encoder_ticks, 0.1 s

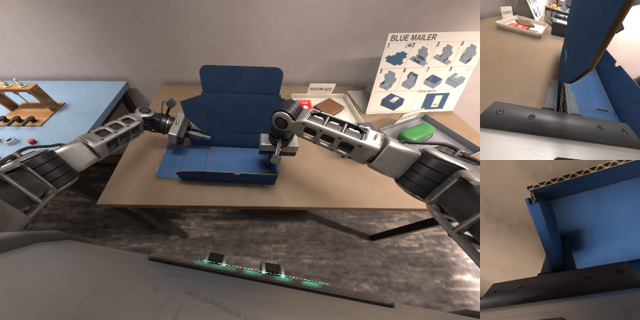R joints 61 20 -78 87 62 -88 59, 443 -52 817, 1 1 -100, -10 100 1, 9. L joints 40 44 -51 62 135 -71 80, 494 191 860, 8 -94 -33, -100 -9 1, 10. Torso joints 423. Base. Head 9 55. Camera 110 10 1285, 57 9 -82, 16 -99 0
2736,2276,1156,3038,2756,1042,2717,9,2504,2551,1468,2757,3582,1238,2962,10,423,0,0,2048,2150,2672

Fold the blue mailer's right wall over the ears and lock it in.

2729,2277,1152,3028,2754,1047,2715,6,2511,2598,1477,2761,3574,1204,2966,41,422,0,0,2048,2150,2671
